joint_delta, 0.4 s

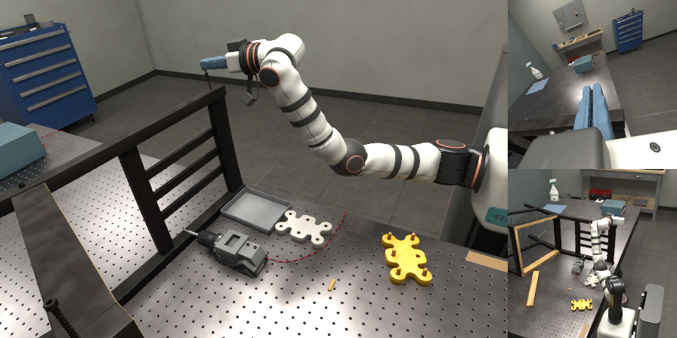R joints 103 48 54 -44 -72 13, 260 -704 393, 4 -99 -16, -100 -3 -3, 3. Torso joints 515. Camera 876 -182 627, -68 -47 -56, -51 86 -10

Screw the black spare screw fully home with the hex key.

R523544580711451368499
